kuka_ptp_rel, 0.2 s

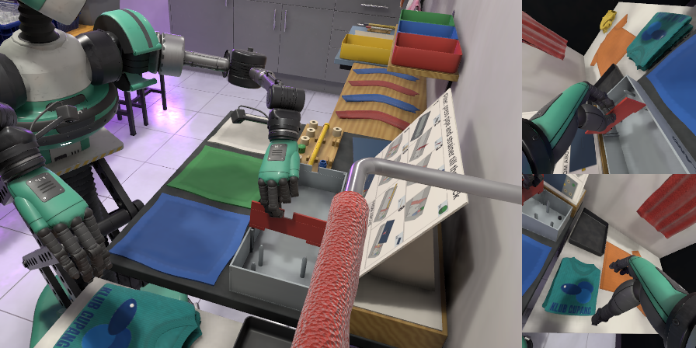R joints 113 68 -91 128 -108 74 -125, 469 -184 198, -1 -1 -100, 99 14 -1, 96, tips 15 -12 123, 21 106 124, 4 106 125, -13 107 122, -28 104 102. L joints 79 53 -64 95 89 -59 -33, 587 163 140, 23 2 -97, -40 91 -7, 0, tips 15 -41 124, 24 -55 125, 6 -55 125, -10 -43 56, -22 -42 51. Torso joints 223. Base. Camera 969 -353 664, -53 63 -57, 75 66 4

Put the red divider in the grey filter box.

L: PTP_REL {A1 -0.20, A2 0.09, A3 0.37, A4 -0.21, A5 1.03, A6 -0.12, A7 -1.26}
L: GRIP(0.6)
